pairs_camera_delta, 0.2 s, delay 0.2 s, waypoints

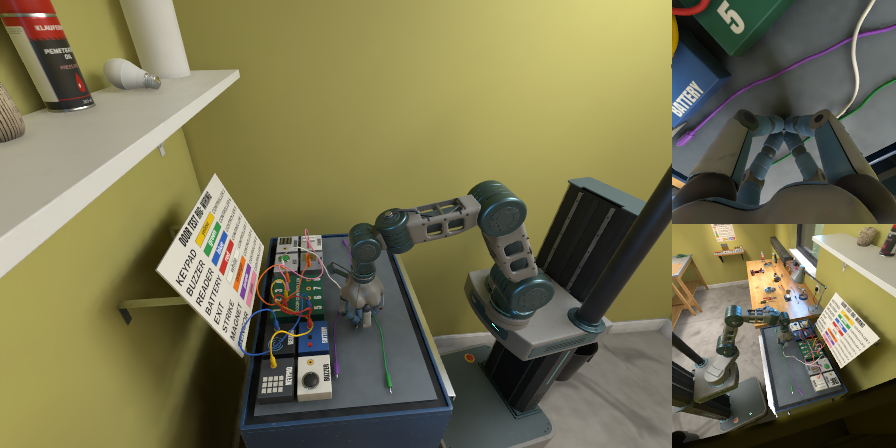R 69 259 839, 2 83 56, 98 -11 14, 6, tips 0 -13 156, 13 0 156, 0 13 156, -13 0 156. Base. Camera 1676, -1 -83 -55

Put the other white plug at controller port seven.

position x=+0 y=-2 z=-1 grip=-6 thumb thumb_x=+0 thumb_y=+11 thumb_z=-6 index index_x=-17 index_y=+0 index_z=-10 middle middle_x=+0 middle_y=-17 middle_z=-10 ring ring_x=+17 ring_y=+0 ring_z=-10 | base forward=+0 left=+0 turn_left=+0.0
